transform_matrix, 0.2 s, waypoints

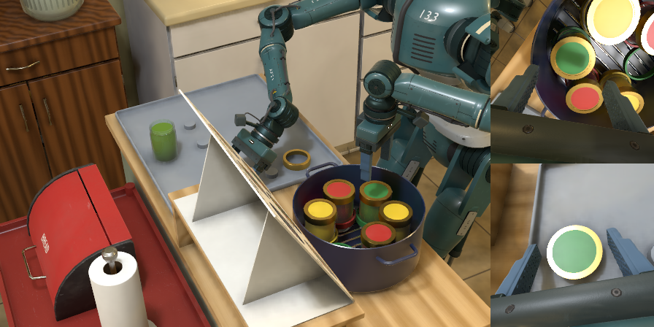R 615 2 29, 76 12 -64, 17 -98 2, 80. L 385 278 182, 1 0 -100, 86 51 1, 78. Base. Camera 1102 1337 1141, -29 -74 -60, -91 40 -5
right matrix: 0.629 0.172 0.758 0.615 0.122 -0.985 0.123 0.002 0.768 0.015 -0.640 0.029; gripper: 0.080
left matrix: -0.506 0.863 0.009 0.385 0.863 0.506 0.003 0.278 -0.002 0.009 -1.000 0.182; gripper: 0.078
base: 0.000 0.000 0.000

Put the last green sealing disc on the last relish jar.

right matrix: 0.628 0.174 0.759 0.616 0.122 -0.985 0.125 0.002 0.769 0.014 -0.639 0.023; gripper: 0.059
left matrix: -0.506 0.863 0.009 0.384 0.863 0.506 0.002 0.278 -0.003 0.009 -1.000 0.182
